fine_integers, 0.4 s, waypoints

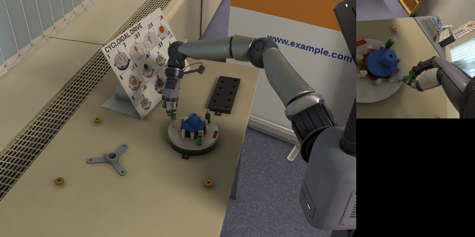R 418 -475 108, 0 0 -100, 35 94 0, 11, tips 12 26 104, 20 49 105, 6 50 105, -8 35 50. Base. Camera 465 594 903, -5 -79 -61, -100 6 0
41795,-47529,10847,5579,30912,-27,1101,1244,2621,10436,1991,4937,10527,562,5027,10517,-822,3469,4992,0,0,0

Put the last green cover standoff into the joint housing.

41758,-47541,10532,5582,30903,-26,0,1216,3236,10266,1933,4651,10476,542,4691,10391,-820,3472,4984,0,5,2
